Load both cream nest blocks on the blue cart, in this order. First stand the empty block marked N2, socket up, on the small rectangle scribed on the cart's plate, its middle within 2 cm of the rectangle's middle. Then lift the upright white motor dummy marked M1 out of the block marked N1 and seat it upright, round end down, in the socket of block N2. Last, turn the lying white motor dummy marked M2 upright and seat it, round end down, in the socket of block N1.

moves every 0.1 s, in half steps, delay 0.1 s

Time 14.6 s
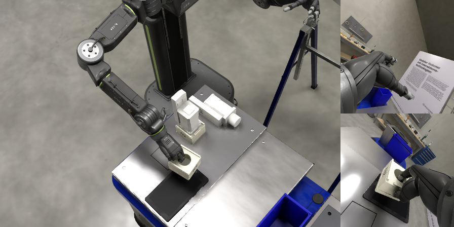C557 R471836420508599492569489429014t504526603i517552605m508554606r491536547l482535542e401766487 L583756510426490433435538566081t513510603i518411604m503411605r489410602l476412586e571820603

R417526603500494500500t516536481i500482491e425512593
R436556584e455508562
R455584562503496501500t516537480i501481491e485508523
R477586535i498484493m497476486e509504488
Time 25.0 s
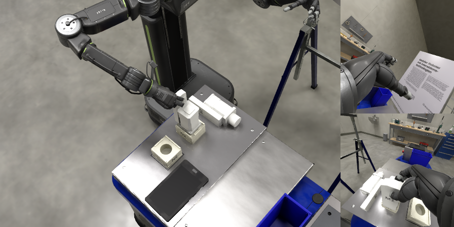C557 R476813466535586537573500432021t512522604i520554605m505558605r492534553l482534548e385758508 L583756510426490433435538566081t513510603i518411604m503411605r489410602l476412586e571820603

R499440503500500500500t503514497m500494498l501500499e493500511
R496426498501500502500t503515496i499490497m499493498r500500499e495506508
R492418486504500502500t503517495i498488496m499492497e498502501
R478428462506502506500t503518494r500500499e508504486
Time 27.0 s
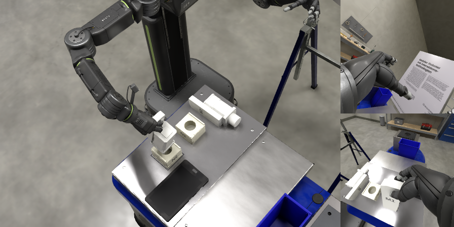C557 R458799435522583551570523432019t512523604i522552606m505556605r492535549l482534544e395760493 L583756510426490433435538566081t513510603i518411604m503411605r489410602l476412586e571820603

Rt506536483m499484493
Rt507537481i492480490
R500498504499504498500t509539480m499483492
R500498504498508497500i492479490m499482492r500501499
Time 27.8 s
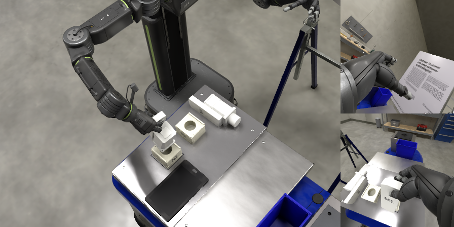C557 R459800435528583549566520427018t514522604i521552606m504554604r492536547l481535543e394760495 L583756510426490433435538566081t513510603i518411604m503411605r489410602l476412586e571820603

R501514502
R501512502
R504508500
R509502495
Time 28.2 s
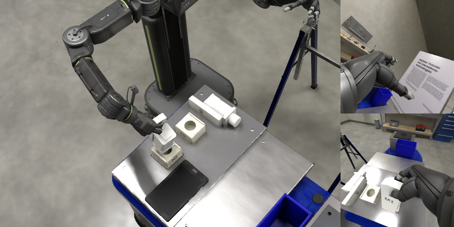C557 R459803435528583548566520427018t514522604i521553606m504554604r492536547l481535543e394760495 L583756510426490433435538566081t513510603i518411604m503411605r489410602l476412586e571820603

R512500493t504541477i495475487
R511500491
hold
R501502502496500498500
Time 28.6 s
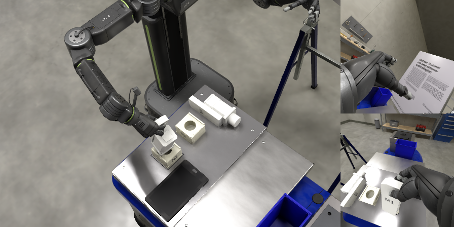C557 R461803433528583549566520427018t515523604i520553606m504554604r492536547l481535543e395760493 L583756510426490433435538566081t513510603i518411604m503411605r489410602l476412586e571820603

R492506510494500494500
R483510519489502490500
R476514526487502487500t502540478i496474487m501484492
R472518528487500487500
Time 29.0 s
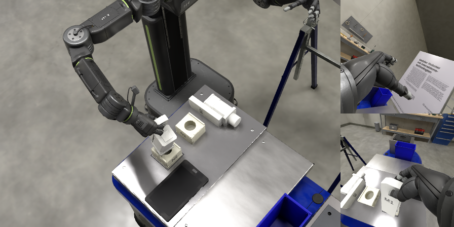C557 R460803435532583545566515426018t516523604i520553606m504554604r492536547l481535543e394760495 L583756511426490433435538566081t513510603i518411604m503411605r489410602l476412586e571820603

R477520520489500490500
Rt502541477i497477489m499484491
hold
hold
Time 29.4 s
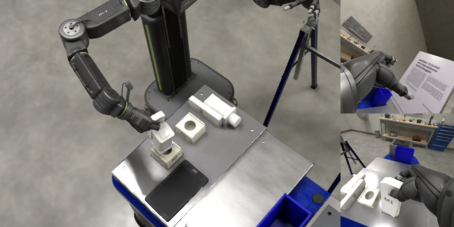C557 R457804438537584540566507425018t518523604i518552605m506553604r492536547l481535543e389759501 L583756511426490433435538566081t513510603i518411604m503411605r489410602l476412586e571820603

hold
hold
R497494499501498502500
R499478498503496501500
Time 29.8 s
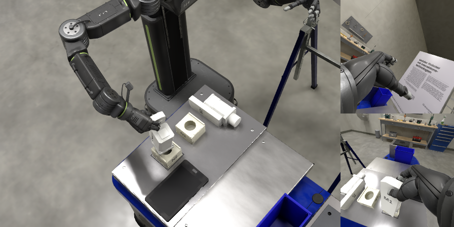C557 R457804438536584540567507426017t519523604i517552605m506553603r492536547l481535543e389759501 L583756511426490433435538566081t513510603i518411604m503411605r489410602l476412586e571820603

R506476490504488500500
R511478487507478496500
R514484489507476496500
R513490490505480497500
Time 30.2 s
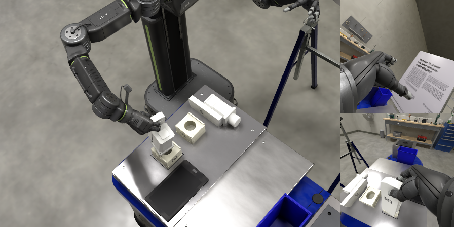C557 R457801435534582546572509432018t518523604i516553605m505553603r492536547l481535543e391759498 L583756510426491433435538566081t513510603i518411604m503411605r489410602l476412586e571820603

R509494495503488498500
hold
R501498502500498500500t502540477i500477490
hold
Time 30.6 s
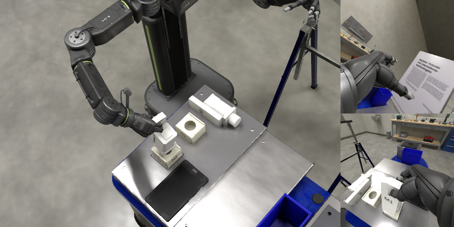C557 R459801434531581550577509437018t518523604i517553605m505553603r492536547l481535543e395761493 L583756510426490433435538566081t513510603i518411604m503411605r489410602l476412586e571820603

hold
hold
R499494503500496500500
R499494503500492500500
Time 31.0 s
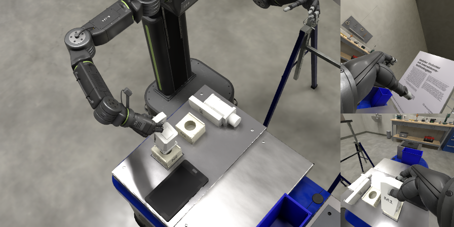C557 R459801434531581550578509438018t518523604i518553605m506554604r492536547l481535543e395761493 L583756510426490433435538566081t513510603i518411604m503411605r489410602l476412586e571820603

R499492503500490500500
R499494503501490502500
R499502503501492502500
R499510503
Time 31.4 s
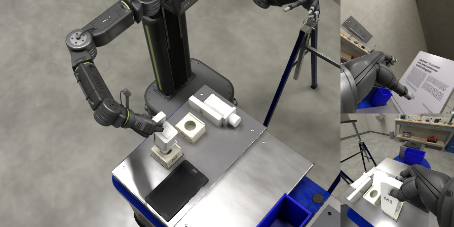C557 R459800434528581552581510442018t518523604i518553605m506554604r492536547l481535543e396761492 L583756510426490433435538566081t513510603i518411604m503411605r489410602l476412586e571820603

R500514504
R501512502
R504508500
R507502496
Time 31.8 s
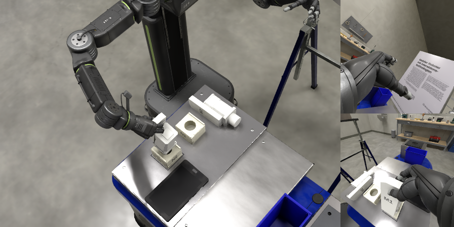C557 R459803434527581553581510443018t518523604i518553605m506554604r492536547l481535543e397761491 L583756510426490433435538566081t513510603i518411604m503411605r489410602l476412586e571820603

R510500494
R511498491
R507500496499500498500t503540478i498476489m498483492
R503500501498500497500
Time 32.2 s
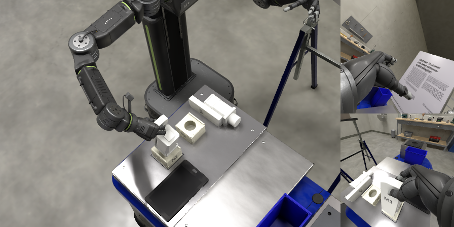C557 R461803432527581553582510443018t519523604i518553606m505554604r492536547l481535543e399762489 L583756510426490433435538566081t513510603i518411604m503411605r489410602l476412586e571820603

R493502511494500494500
R483504519489502490500
R476508526487500487500
R471514529487500487500t498540478i498475488m504487493
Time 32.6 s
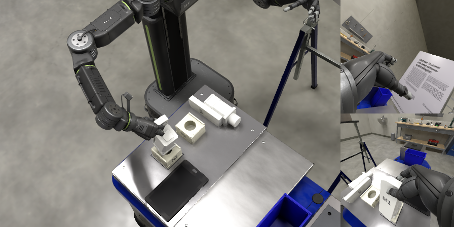C557 R459804434530582549582505442016t522524604i518553606m501550603r492536547l481535543e397761491 L583756510426490433435538566081t513510603i518411604m503411605r489410602l476412586e571820603

R478514522489500490500
hold
R497512507t495540478m499487493
hold
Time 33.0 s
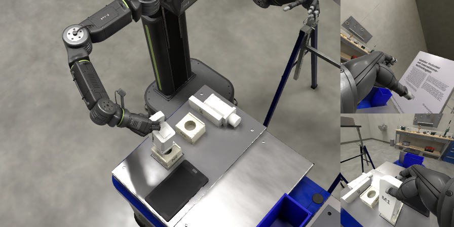C557 R456804436535582544582496442016t525523604i520553606m507551603r492536547l481535543e393760496 L583756511426490433435538566081t513510603i518411604m503411605r489410602l476412586e571820603

hold
Rt493540479i496475488m499487494
R502502503
R501490502
R504482500501496502500
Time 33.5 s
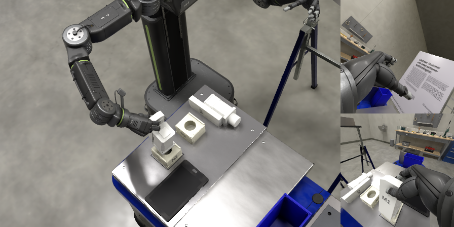C557 R456804436535582545582496442016t524523604i520553606m504551603r492536547l481535543e392760496 L583756511426490433435538566081t513510603i518411604m503411605r489410602l476412586e571820603

R506482494502494499500t493539478m500486493
R508484490502490499500
R508490490502490499500
R508494490502492499500
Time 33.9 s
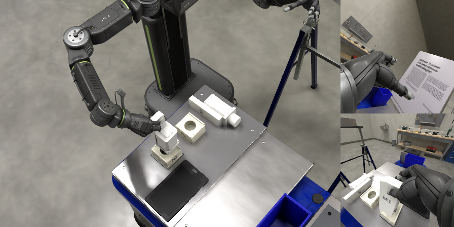C557 R457802435533582547584497446018t518523604i520553606m505554604r492536547l481535543e395761493 L583756510426490433435538566081t513510603i518411604m503411605r489410602l476412586e571820603

Rt500540479m499482491
R502498499
hold
Rt503540478i496474487m503480488
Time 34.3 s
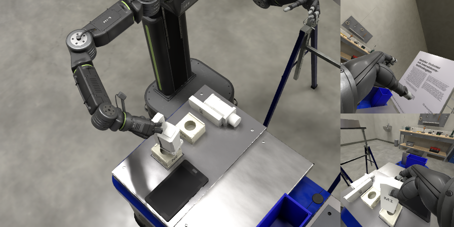C557 R458802434532581549585497448018t516523604i520553606m500554604r492536547l481535543e396761492 L583756510426490433435538566081t513510603i518411604m503411605r489410602l476412586e571820603

R499496503
hold
Ri497476488m499485493
hold
